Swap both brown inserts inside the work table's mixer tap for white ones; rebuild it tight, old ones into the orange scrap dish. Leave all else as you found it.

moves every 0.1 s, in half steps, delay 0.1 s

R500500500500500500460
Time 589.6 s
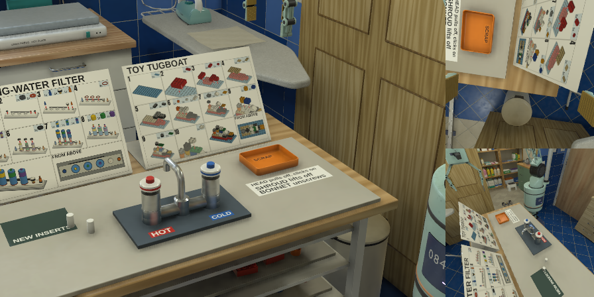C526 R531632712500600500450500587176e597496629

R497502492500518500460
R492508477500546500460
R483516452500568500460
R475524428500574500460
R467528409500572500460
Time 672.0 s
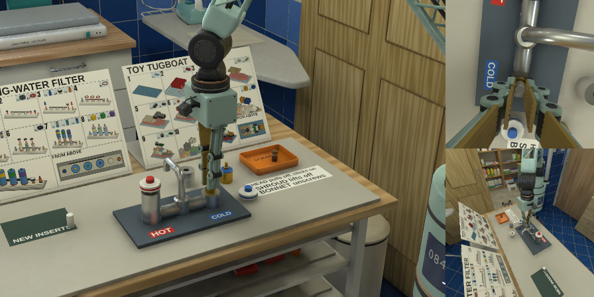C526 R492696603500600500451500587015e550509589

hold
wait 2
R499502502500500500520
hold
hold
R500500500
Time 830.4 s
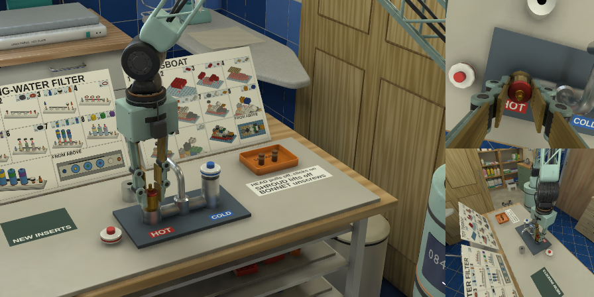C526 R458696583500600500589500545033e534521576

R497500501500586500500
R497500501500586500500
R497500501500586500500
R497500501500586500500
R499500502500586500500
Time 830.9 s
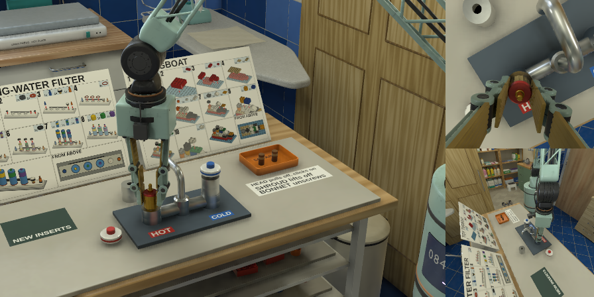C526 R457696583500600500596500472033e534522576

R499500502500584500500
R499500502500584500500
R499500502500586500500
R499500502500586500500
R500500500500584500500
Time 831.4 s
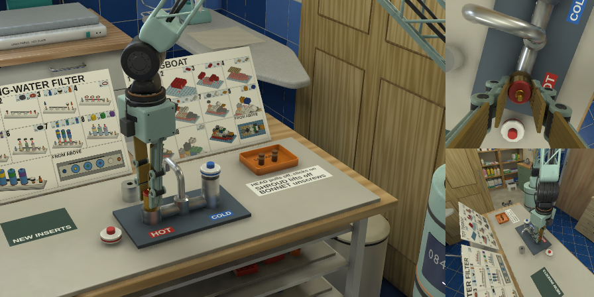C526 R457696583500600500550500413033e534522576

R500500500500578500500
R500500500500550500500
R500500500500520500500
hold
hold
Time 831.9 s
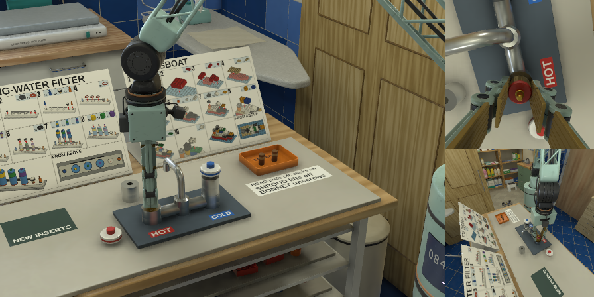C526 R457696583500600500515500401033e534522576

R500500500500500500512
hold
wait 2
R500500500500494500500
R500500500500466500500
R500500500500436500500
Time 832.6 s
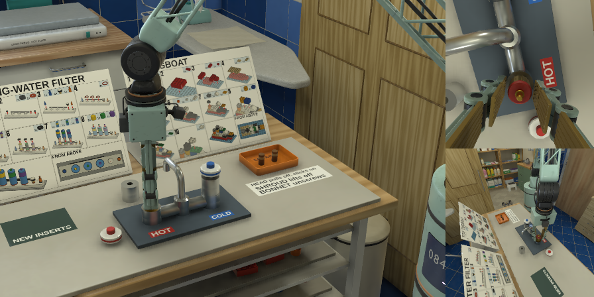C526 R457696583500600500518500402045e534522576

R500500500500420500500
R500500500500416500500
R500500500500414500500
R500500500500414500500
R500500500500416500500
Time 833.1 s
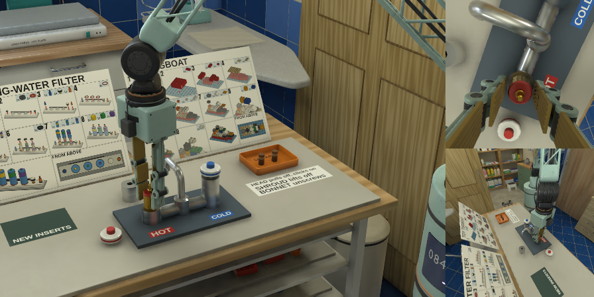C526 R457696583500600500574500432045e534522576

R500500500500416500500
R500500500500416500500
R500500500500416500500
R500500500500416500500
R500500500500416500500
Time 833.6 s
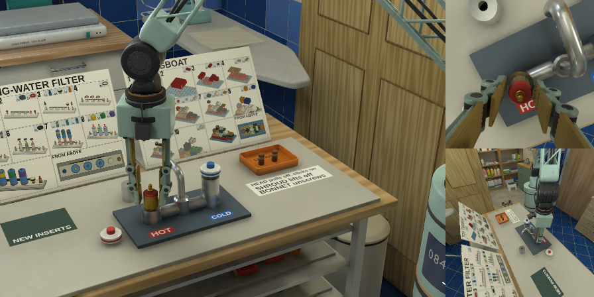C526 R457696583500600500600500502045e534522576

R500500500500416500500
R500500500500416500500
R500500500500416500500
R500500500500416500500
R500500500500416500500
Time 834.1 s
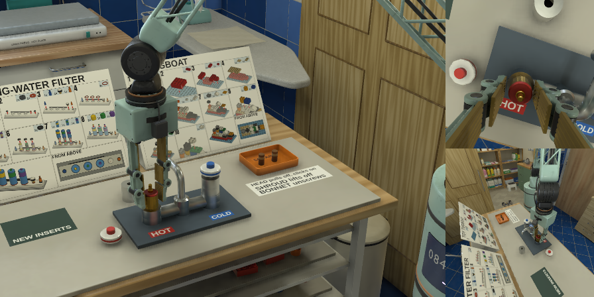C526 R457696583500600500566500575045e534522576

R499500502500416500500
R500500500500416500500
R500500500500416500500
R500500500500416500500
R500500500500416500500
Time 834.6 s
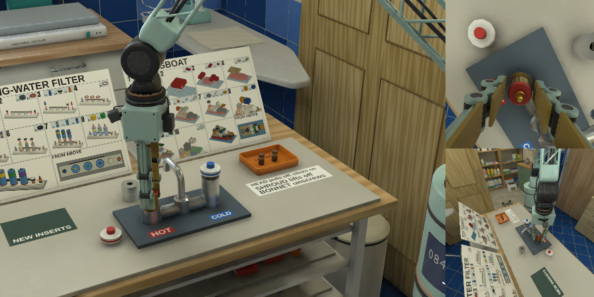C526 R457696583500600500497500600045e534522576

R500500500500416500500
R500500500500416500500
R500500500500416500500
R500500500500418500500
R500500500500418500500
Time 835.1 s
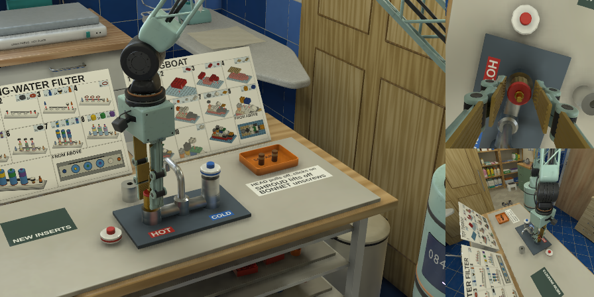C526 R457696583500600500434500576045e533522576

R500500500500416500500
R500500500500416500500
R500500500500416500500
R500500500500416500500
R500500500500416500500
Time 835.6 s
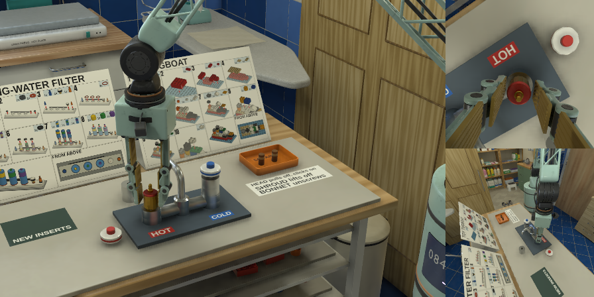C526 R457696583500600500400500503045e533522576

R500500500500416500500
R500500500499416502500
R500500500499416502500
R502500501500420500500
R500500500500448500500
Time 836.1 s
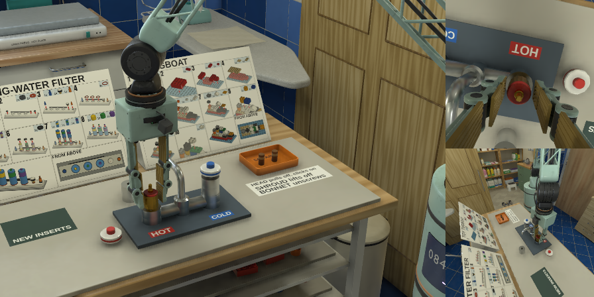C526 R457696583500600500420500440045e534522576

hold
hold
R500500500500502500460
R500500500500502500460
R500500500500500500460
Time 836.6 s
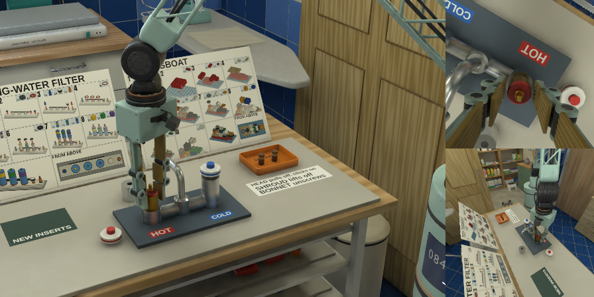C526 R457696583500600500436500423045e534522576

hold
R498500499500500500465
hold
hold
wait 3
R498500499500534500500
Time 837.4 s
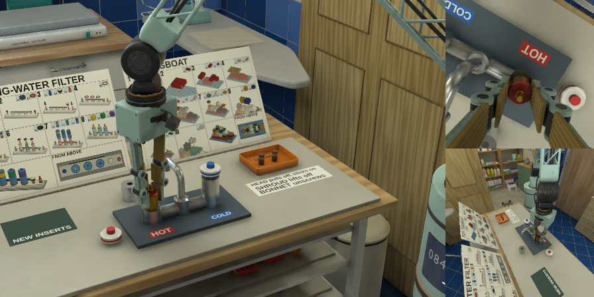C526 R457696583500600500436500423034e534522576

R498500499500568500500
R498500499500584500500
R498500499500584500500
R498500499500586500500
R498500499500586500500
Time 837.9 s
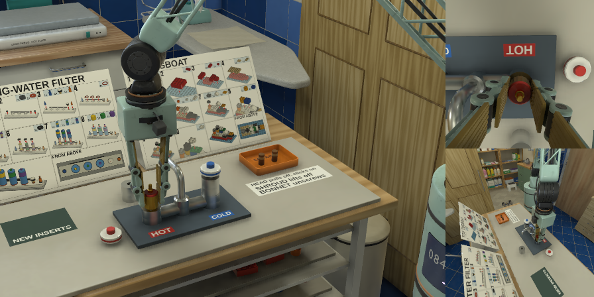C526 R457696583500600500402500480034e534522576

R498500499500586500500
R498500499500586500500
R498500499500586500500
R498500499500586500500
R498500499500586500500
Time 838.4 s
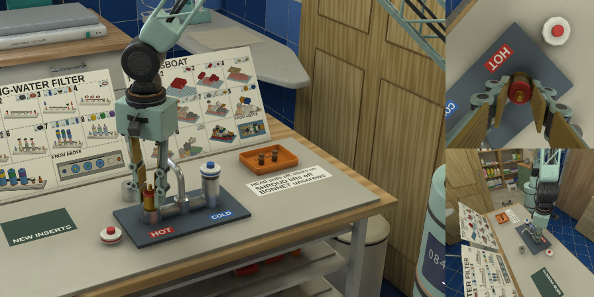C526 R457696583500600500415500553034e534522576

R498500499500586500500
R498500499500586500500
R498500499500586500500
R498500499500586500500
R498500499500586500500
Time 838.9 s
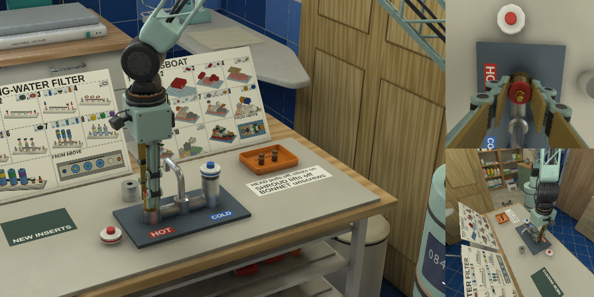C526 R457696583500600500467500594034e533522576

R498500499500586500500
R498500499500586500500
R498500499500584500500
R498500499500584500500
R498500499500586500500
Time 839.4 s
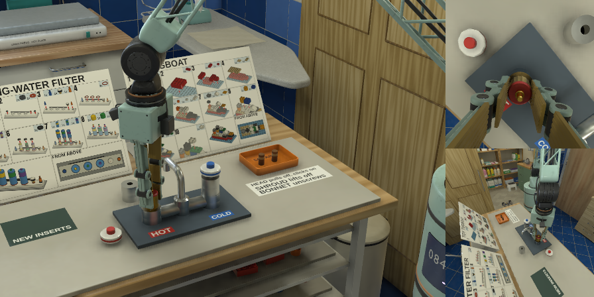C526 R457696583500600500547500588034e533522576

R498500499500586500500
R498500499500586500500
R498500499500586500500
R498500499500586500500
R498500499500586500500
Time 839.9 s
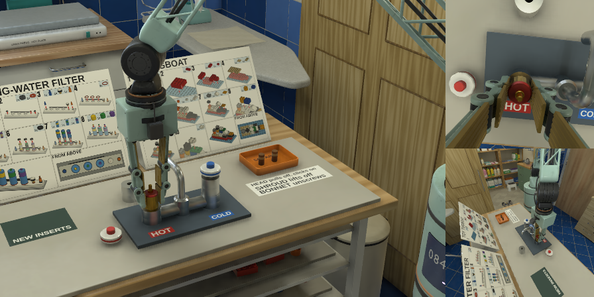C526 R457696583500600500592500539034e533522576

R498500499500586500500
R498500499500586500500
R498500499500586500500
R498500499500586500500
R498500499500586500500
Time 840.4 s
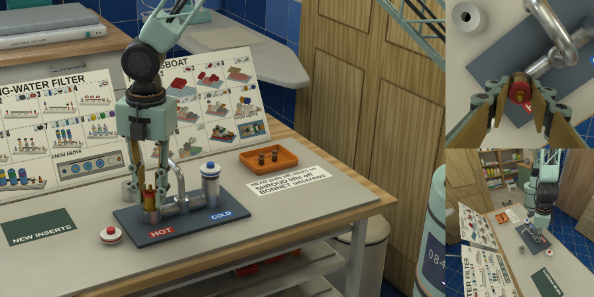C526 R457696583500600500591500458034e533522576

R498500499500586500500
R498500499500586500500
R498500499500586500500
R498500499500586500500
R498500499500580500500
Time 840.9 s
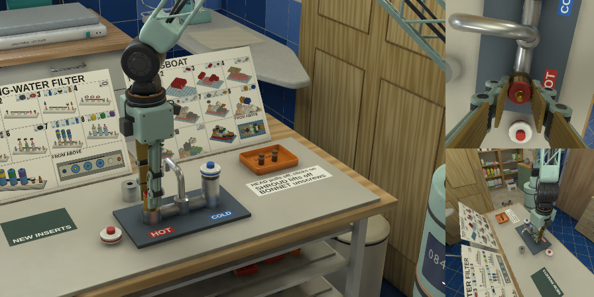C526 R457696583500600500537500407034e533522576

R498500499500552500500
hold
R498500499500504500500
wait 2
R498500499500500500512
hold
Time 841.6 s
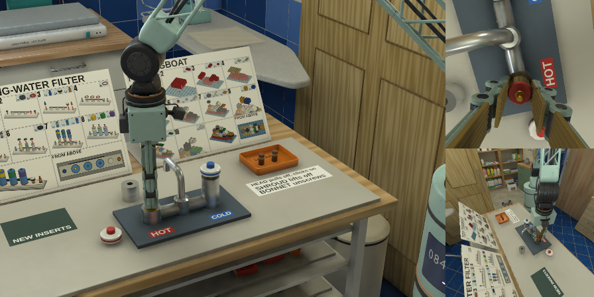C526 R457696583500600500515500401034e533522576

hold
R500500500
R502500501500496500500
R500500500500468500500
R500500500500436500500
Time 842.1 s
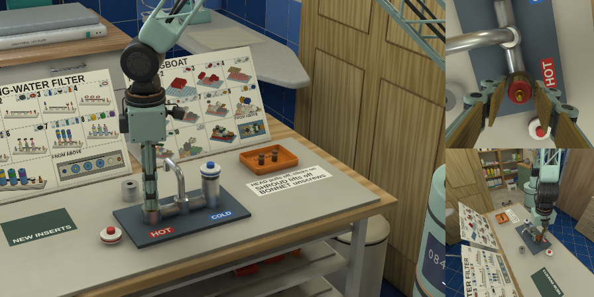C526 R457696583500600500523500403046e533522576

R500500500500418500500
R500500500500414500500
R500500500500414500500
R500500500500416500500
R500500500500416500500
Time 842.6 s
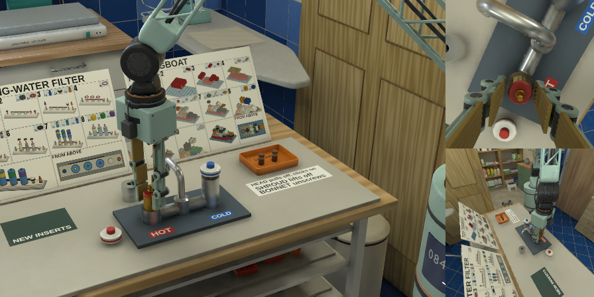C526 R457696583500600500583500444046e533522576

R500500500500416500500
R500500500500416500500
R500500500500416500500
R500500500500416500500
R500500500500416500500
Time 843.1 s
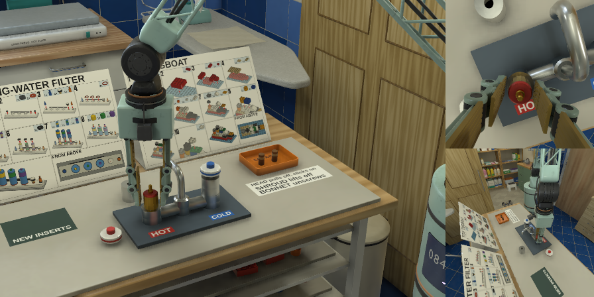C526 R457697583500600500599500516046e533522576

R500498500500416500500
R500500500500416500500
R500500500500416500500
R500500500500416500500
R499500502500416500500
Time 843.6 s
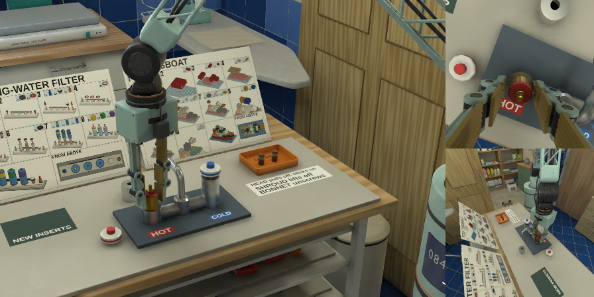C526 R457696583500600500560500580046e534522576

R500500500500416500500
R500500500500416500500
R500500500500416500500
R500500500500416500500
R500500500501416498500
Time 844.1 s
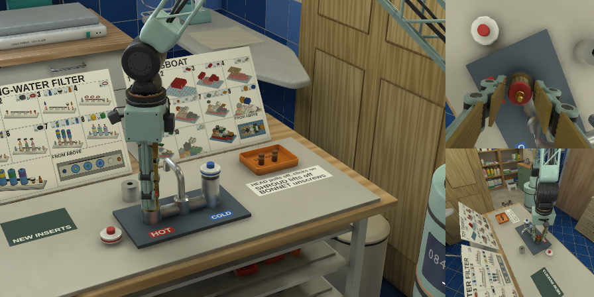C526 R457696583500600500489500599046e533522576

R500500500500416500500
R498502499500416500500
R500500500500416500500
R500498500500416500500
R500500500500416500500
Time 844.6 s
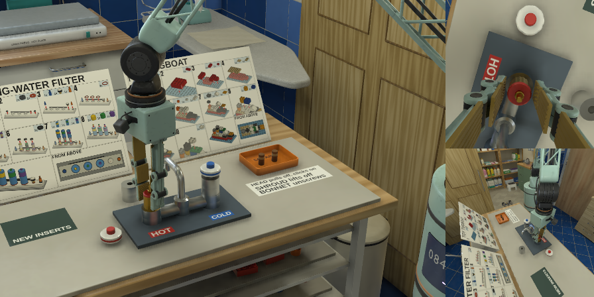C526 R457696583500600500424500565046e533522576

R500500500500416500500
R500500500500416500500
R502500501500416500500
R500500500500416500500
R500500500500416500500
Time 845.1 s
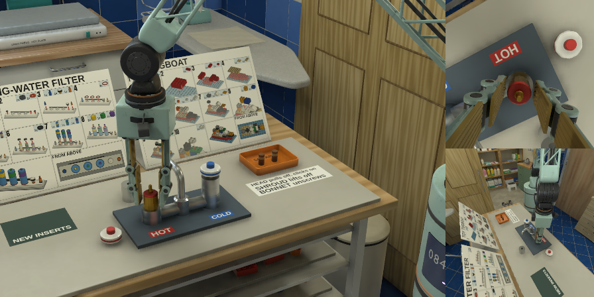C526 R457696583500600500400500503046e533522576

R500500500500416500500
R500500500500416500500
R500500500500416500500
R500500500500422500500
R500500500500450500500
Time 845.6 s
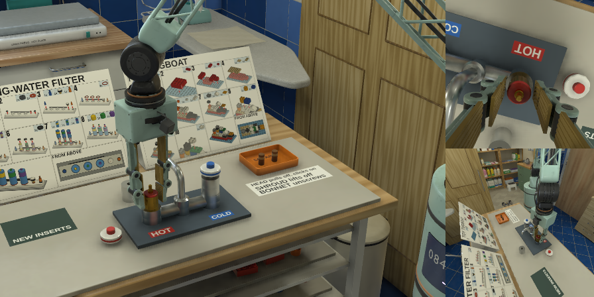C526 R457696583500600500430500429046e533522576

hold
hold
R500500500500500500460
R500500500500500500460
R500500500500500500460
hold
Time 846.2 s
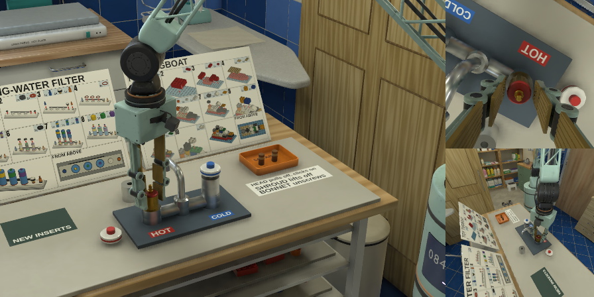C526 R457696583500600500436500423043e533522576

R500500500500500500463
hold
hold
hold
R500500500499534502500
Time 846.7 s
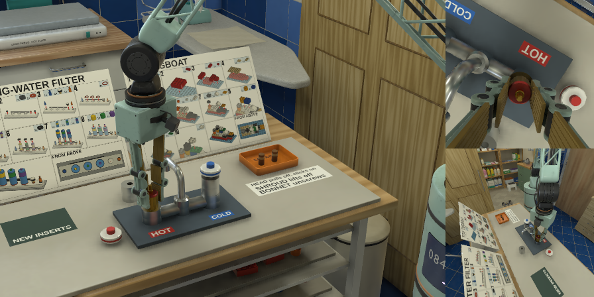C526 R457696583500600500436500423033e533522576

R498500499499568502500
R498500499500586500500
R498500499500586500500
R498500499500584500500
R498500499500584500500
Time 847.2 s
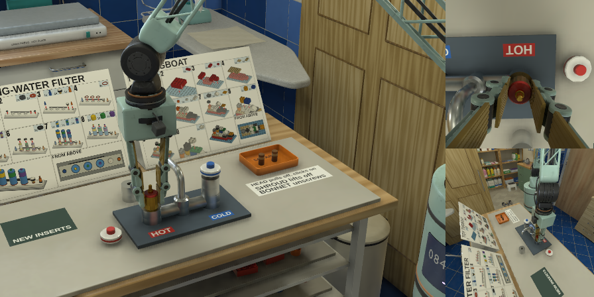C526 R457696583500600500402500481033e533522576

R498500499500586500500
R498500499500586500500
R498500499500586500500
R498500499500586500500
R498500499500584500500
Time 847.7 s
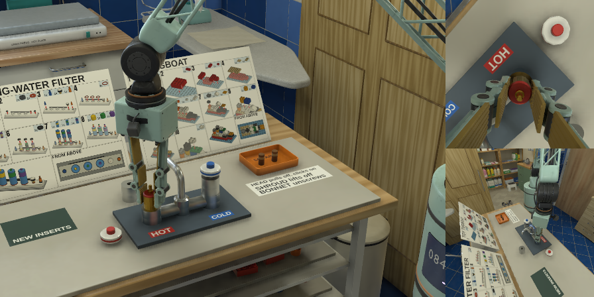C526 R457696583500600500416500554033e533522576

R498500499500586500500
R498500499500586500500
R498500499500586500500
R498500499500584500500
R498500499500586500500
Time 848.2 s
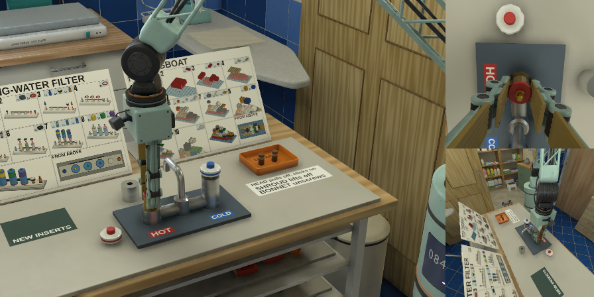C526 R457697583500600500469500595033e533522576

R498500499500586500500
R498500499500584500500
R498500499500584500500
R498500499500586500500
R498500499500586500500
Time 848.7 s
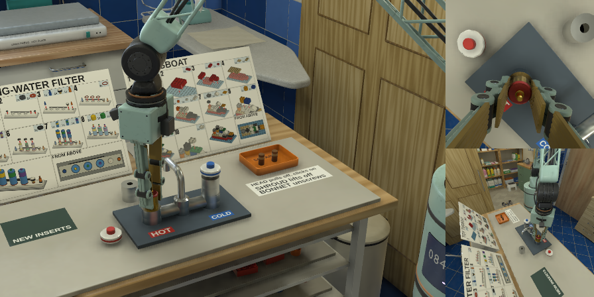C526 R457697583500600500549500587033e533522576

R498500499500586500500
R497500501500586500500
R497500501500586500500
R497500501500586500500
R498500499500584500500
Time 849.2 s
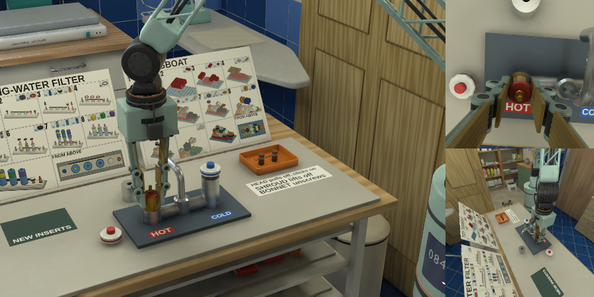C526 R457697583500600500596500529033e533522576

R498500499500584500500
R498500499500584500500
R497500501500576500500
R497500501500564500500
R497500501500558500500
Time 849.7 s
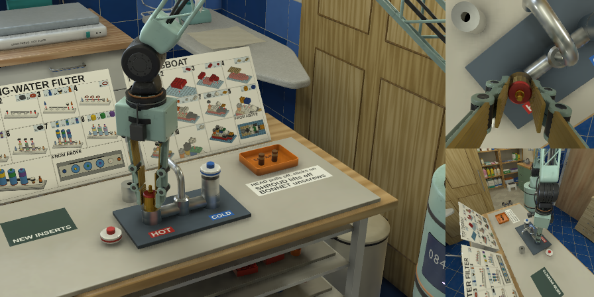C526 R457697583500600500593500462033e533522576

R498500499500560500500
R498500499500560500500
R500500500500562500500
R499500502500560500500
R499500502500556500500
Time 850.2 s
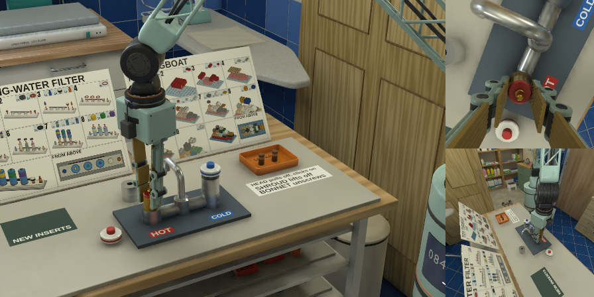C526 R457697583500600500562500421033e533522576

R500500500500536500500
hold
hold
hold
R500500500499504502516
hold
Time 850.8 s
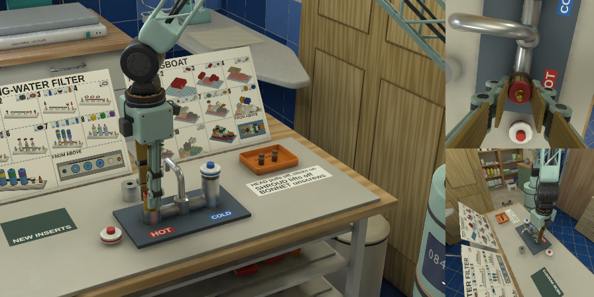C526 R457697583500600500550500414033e533522576

hold
hold
hold
hold
R500488500
R500470500
